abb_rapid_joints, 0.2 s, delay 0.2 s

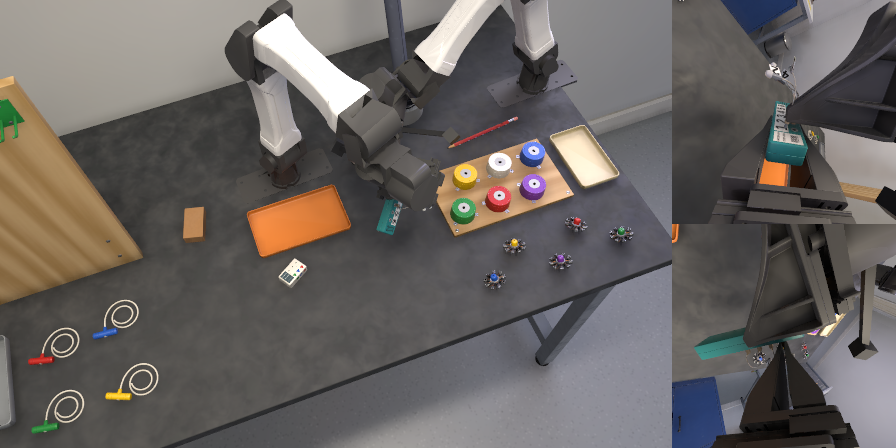R joints 21 -2 101 68 57 -13, 282 -125 960, -3 58 -82, -61 64 47, 4. L joints 81 21 117 -18 132 -101, 278 -148 932, 76 -53 -37, -5 -61 79, 29. Camera 802 -421 1863, -48 14 -87, 38 92 -6
T_ROB_R: MoveAbsJ [20.9,-1.7,101.5,67.7,56.8,-13.4], vmax, fine, tool0;
T_ROB_R: g_MoveTo 3.7;
T_ROB_L: MoveAbsJ [81.2,21.0,116.9,-18.2,132.5,-101.0], vmax, fine, tool0;
T_ROB_L: g_MoveTo 29.1;

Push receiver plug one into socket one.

T_ROB_R: MoveAbsJ [20.9,-1.5,101.5,67.7,56.6,-13.5], vmax, fine, tool0;
T_ROB_R: g_MoveTo 0.0;
T_ROB_L: MoveAbsJ [81.2,21.0,117.0,-18.7,132.4,-100.9], vmax, fine, tool0;
T_ROB_L: g_MoveTo 19.1;
